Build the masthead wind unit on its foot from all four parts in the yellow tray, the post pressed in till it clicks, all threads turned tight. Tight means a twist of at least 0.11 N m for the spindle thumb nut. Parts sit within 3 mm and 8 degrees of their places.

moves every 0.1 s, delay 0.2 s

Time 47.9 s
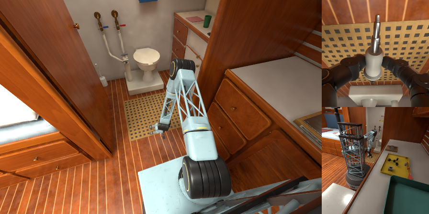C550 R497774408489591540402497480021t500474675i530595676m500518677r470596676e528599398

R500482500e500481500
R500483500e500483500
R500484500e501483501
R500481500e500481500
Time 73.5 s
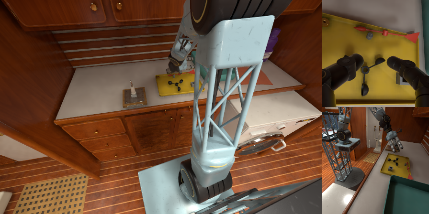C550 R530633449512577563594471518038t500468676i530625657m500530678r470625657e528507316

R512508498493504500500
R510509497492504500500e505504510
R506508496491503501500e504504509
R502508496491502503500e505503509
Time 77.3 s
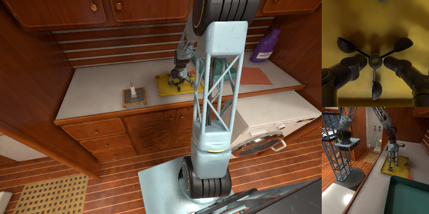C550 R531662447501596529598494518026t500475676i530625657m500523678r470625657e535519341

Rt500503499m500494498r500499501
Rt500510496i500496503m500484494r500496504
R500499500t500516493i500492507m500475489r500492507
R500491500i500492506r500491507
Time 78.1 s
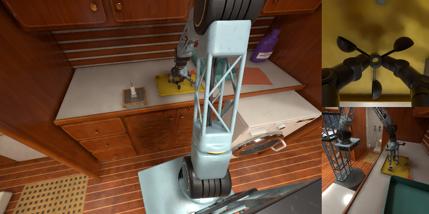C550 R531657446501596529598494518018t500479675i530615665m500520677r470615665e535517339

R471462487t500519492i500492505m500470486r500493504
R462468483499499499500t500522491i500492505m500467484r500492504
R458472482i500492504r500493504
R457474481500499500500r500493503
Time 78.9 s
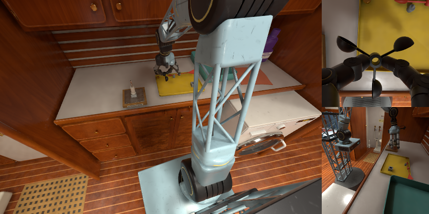C550 R501627433501596529598493520017t500479675i530597675m500519677r470596676e527507314

R454481480
R452485479500498500500
R452489478
R452494478499499501500
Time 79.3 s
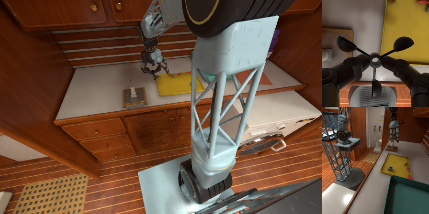C550 R481619424501596530597493521017t500479675i530595676m500519677r470595676e524505308

R451498479499499501500
R455500481500498500500e492502502
R461501483
R473501487
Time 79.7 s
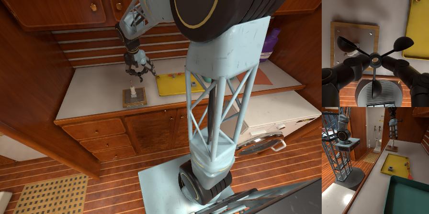C550 R461617415500596529597493523017t500479675i530595676m500519677r470595676e520506307

R481501491499499501500
R491500496
R498500499
R500500500
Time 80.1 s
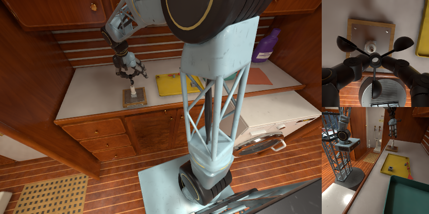C550 R452617411500596529597493524017t500479675i530595676m500519677r470595676e518506308

hold
R500501501
R499506504
R498512507499500500500
R497516507
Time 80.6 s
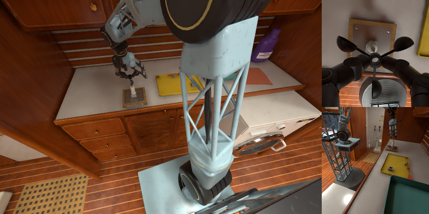C550 R451618412499596529597494524017t500479675i530595676m500519677r470595676e517507309

R498517505
R499515502500500500500
R500515501
R501516500
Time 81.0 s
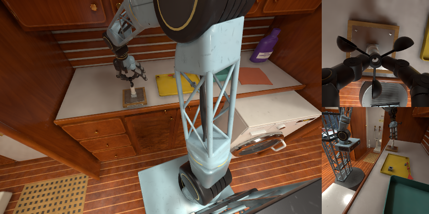C550 R451625414499596528597494524017t500479675i530595676m500519677r470595676e515508313

R501516500
R501515500
R500515500
R500515500
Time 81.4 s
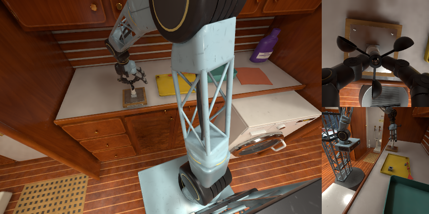C550 R451631414500596528597494524017t500479675i530595676m500519677r470595676e513509315

R500513500
R500507500
hold
hold
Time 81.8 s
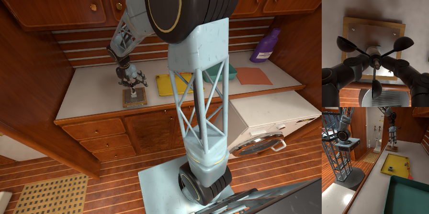C550 R451637414499596528597494524017t500479675i530595676m500519677r470595676e512511317

hold
R500499500t500510496m500484494
Rt500499500m500499500
R500499500m500501500
hold
Rt500500499
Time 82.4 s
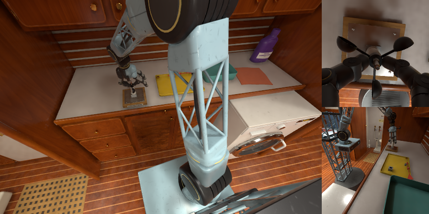C550 R451637414499596528597494524021t500477675i530595676m500521678r470595676e512510317

R500499499t500499500m500500499
R502493495t500495500i500502499m500504500r500502499
R503484489t500491500i500515492m500508500r500515492
R506471482t500492501i500522487r500519489
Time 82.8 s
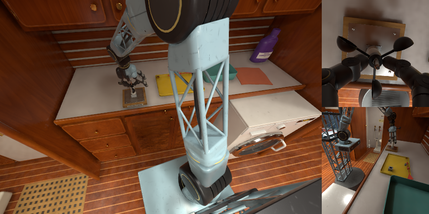C550 R451637414499596528597494524023t500476675i530595676m500522677r470595676e512510317

R510465481500502500500i500522486r500518489
R524472494499507501500i500514490m500502501r500514490
R538486511499513502500i500509493r500511491
R545500525499517503500
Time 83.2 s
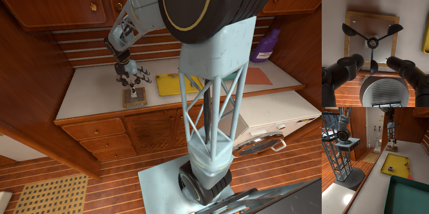C550 R456623408500596528598494520038t500468676i530619662m500530678r470617664e519506306

R546507531499518504500i500503497r500504496
R544510533499518504500i500503497
R545511534500517503500r500502499
R545510533500517503500i500504496
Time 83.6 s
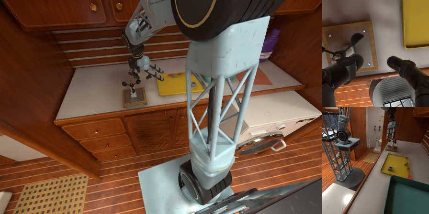C550 R473624418501596527600500497039t500468676i530622660m500530678r470623658e521506308

R545510533500518503500
R545510533500518504500i500505496
R545510533501517504500e506508524
R545510533501517503500i500503497e507509525
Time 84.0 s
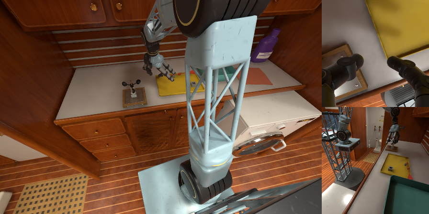C550 R495630434503597525595505468039t500468676i530622659m500530678r470625657e522509319

R545511533500518503500
R545511533500518503500
R545510532500517503500
R545510532500517504500
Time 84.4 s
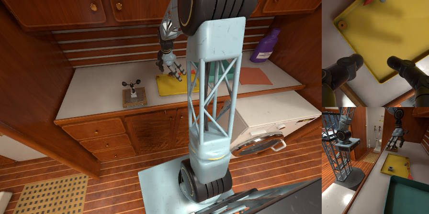C550 R514634448504597523582510444039t500468676i530625657m500530678r470625657e525514330

R544510533501518504500
R545510533501518503500
R544510533500517503500
R545511533500517503500e514521531
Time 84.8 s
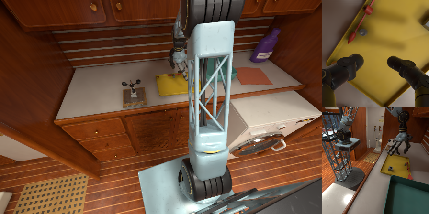C550 R533639462505597522564514424039t500468676i530625657m500530678r470625657e527521344

R545511533501517504500
R545510532501517504500
R543510532500517503500
R539510529500516503500
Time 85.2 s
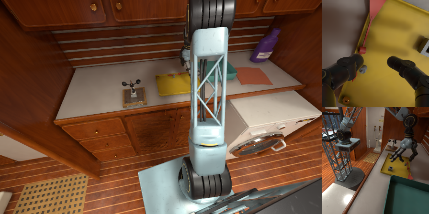C550 R553643477505598520542516411039t500468676i530625657m500530678r470625657e534531358

R535509525501513503500
R528506519501510502500
R519504514501507501500
R509502508501504500500
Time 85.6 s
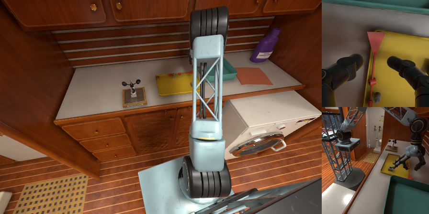C550 R568647488504598518522517404039t500468676i530625657m500530678r470625657e539541369

hold
hold
hold
R500505501498500500500
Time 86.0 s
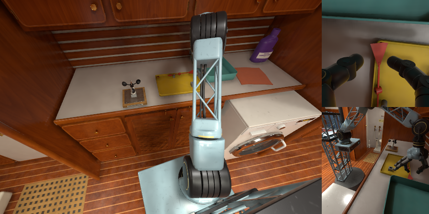C550 R570647490505598519518517403039t500468676i530625657m500530678r470625657e540543370

R500511502495501499500
R499520504492501499500
R498524505492500499500
R499522504493500499500
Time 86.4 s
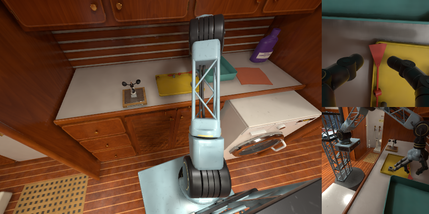C550 R570652490506599512518511402039t500468676i530625656m500530678r470625657e539549375

R500517502495500499500
R499514501496500499500
R500514501497500499500
R500511501497500499500
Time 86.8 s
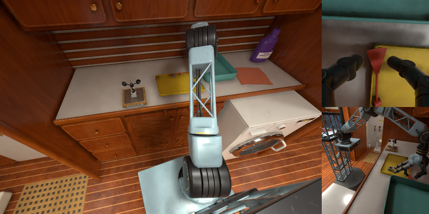C550 R570660491507600503518502402039t500468676i530625656m500530678r470625657e539558382

R499508500496500499500
R499505500496500500500
R500505501496500500500
hold
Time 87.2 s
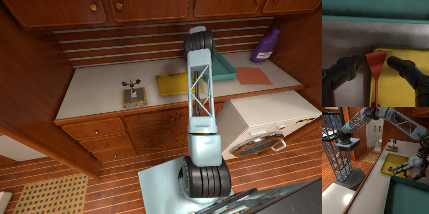C550 R569664491508600498518496402039t500468676i530625656m500530678r470625657e539563385

hold
hold
hold
R501499498t500502500m500498500
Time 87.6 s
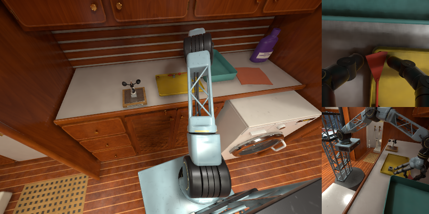C550 R570664492508600496518494402039t500468676i530625656m500530678r470625657e539565386

R502497497t500505500m500494500
R502494496
R501493496t500505500m500494500
R500493496t500505500m500494500
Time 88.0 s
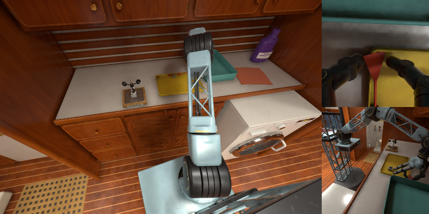C550 R570663491508600496518494402031t500472676i530625656m500526678r470625657e539564385

R501493496t500505500m500494500
R501495496t500505500m500494500
R501495495t500505500m500494500
Rt500505500m500494500
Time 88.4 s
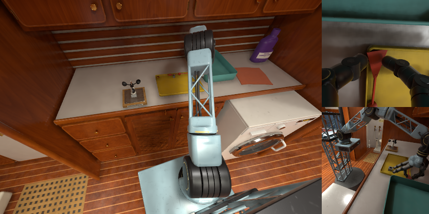C550 R571661489508600496518494402019t500477676i530625656m500519678r470625657e539561383

R500498498t500505500m500494500
Rt500505500m500494499
Rt500505500m500494499
Rt500505500m500494500
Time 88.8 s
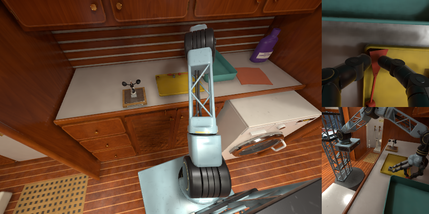C550 R571660488508600496518494402007t500482676i530625656m500512678r470625657e539560383

Rt500502500m500496500
Rt500504498i500498502m500494497r500498502
Ri500495504r500495504
Rt500506498i500493506m500493497
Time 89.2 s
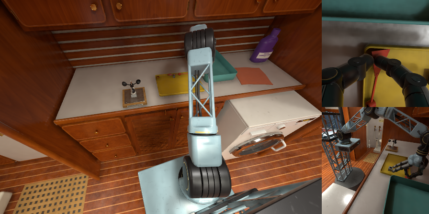C550 R571660488508600496518494402000t500485676i530625657m500508678r470625657e539560383

Ri500493506r500496504
Ri500494505r500494505
Ri500495504r500494505
Rt500503499i500500499m500498499r500499501
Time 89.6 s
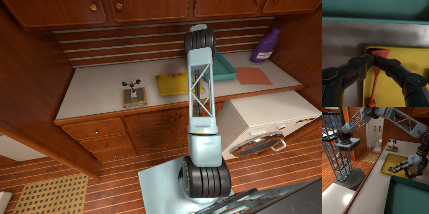C550 R571660488508600496518494402000t500487675i530618663m500506677r470620661e539560383

Rt500501500i500506495m500502500r500505495
R500499499500500501500t500497500i500509493m500505500r500508493
R500499499500500502500t500494500m500508500r500507494
R500498500500500502500t500491500i500503497m500510500
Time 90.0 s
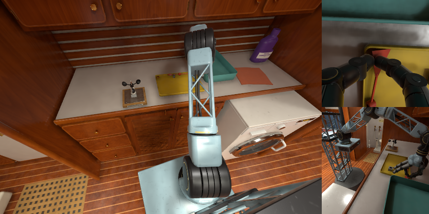C550 R571660488508600496518494402000t500487676i530619662m500508678r470618662e539560383

R500499500500500502500t500489500i500501499m500512501
R500500500500500502500t500488500i500501499m500512501
R500500500500500502500t500487500i500505496m500512500
R500500500500499502500t500487500i500504496m500512500
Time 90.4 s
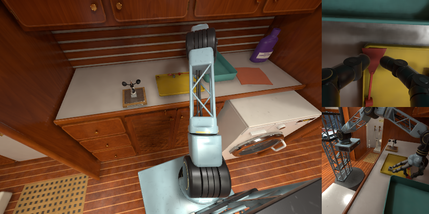C550 R571659488505600496518495402023t500475676i530622660m500521678r470624657e541560382

R500500500500499502500t500488500i500502498m500512500
R501500500499500502500t500488500m500511500
R501501500499500502500t500492500m500508500
R501502500500500502500t500497500
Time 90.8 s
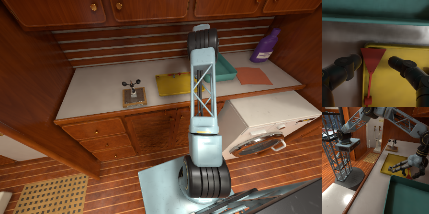C550 R571659488502600495519495402051t500461676i530625657m500535678r470624657e542560383

R500502499500500502500
R500503499500500502500
R500505500e506500500
R500505500
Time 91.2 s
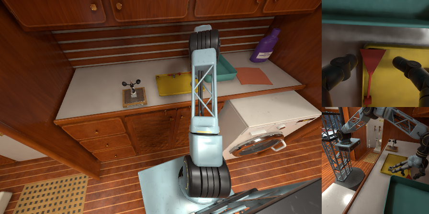C550 R571661487499600495519495402058t500458676i530625657m500540678r470624657e544561383

R500505500
R500506500
R500506500
R500505500
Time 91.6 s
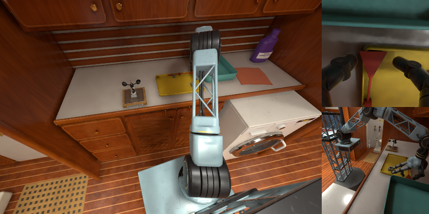C550 R571663488499600495519495402058t500458676i530625657m500540678r470624657e545562383

R500504500
R500503500
R500502499
hold
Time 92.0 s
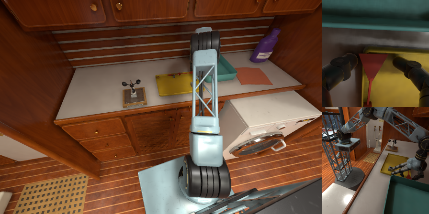C550 R571665488499600495519495402058t500458676i530625657m500540678r470624657e545562384

R500501500
hold
hold
R500496501t500502500m500499500
R500492502t500505500m500495500
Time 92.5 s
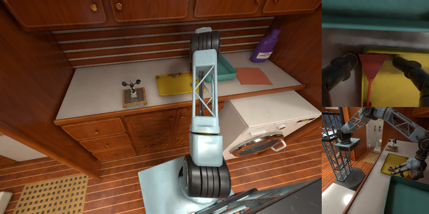C550 R571665488499600495519495402058t500458676i530625657m500539678r470624657e545562384

R499490504t500508500m500492500
R499492504t500511500m500489500
R499497504t500512500m500488500
R500501504t500512500m500488500
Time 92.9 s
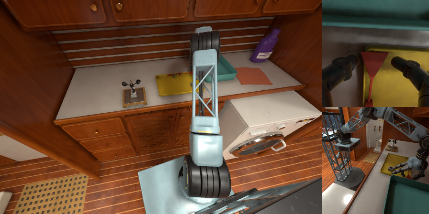C550 R570662489499600495519495402048t500463676i530625657m500534678r470624657e545562384

R500504503t500512500m500489500
R500506501
R500505500t500508497i500496503m500485494r500497502
R500505500t500515493i500493506m500469486r500494505
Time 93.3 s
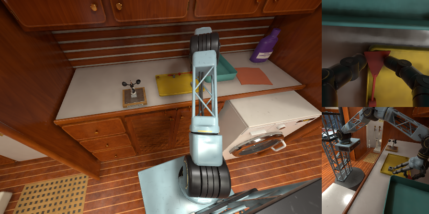C550 R570663490499600495519495402026t500475676i530625657m500524679r470624657e545564385

R500503501t500522489i500493506m500459478r500493506
R500501501t500517492i500492506m500479489r500492506
R499500502t500518491i500492506m500482490r500492506
Rt500517492i500492506r500492506
